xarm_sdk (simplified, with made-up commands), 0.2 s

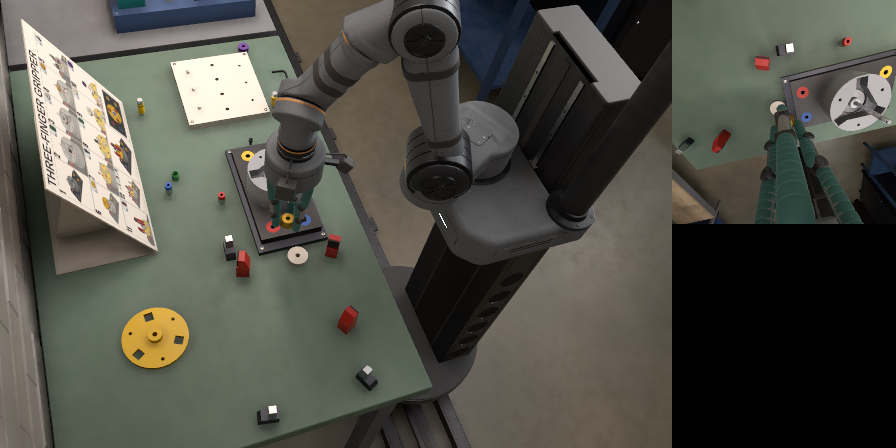R 416 -12 135, 1 1 -100, 49 -87 0, 30. Base. Camera 679 626 1138, -28 -49 -82, -93 33 12
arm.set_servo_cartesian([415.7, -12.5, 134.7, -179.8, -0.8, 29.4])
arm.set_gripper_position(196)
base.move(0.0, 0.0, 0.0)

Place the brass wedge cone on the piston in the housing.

arm.set_servo_cartesian([406.1, -70.9, 163.8, -179.9, -0.2, 29.4])
arm.set_gripper_position(139)
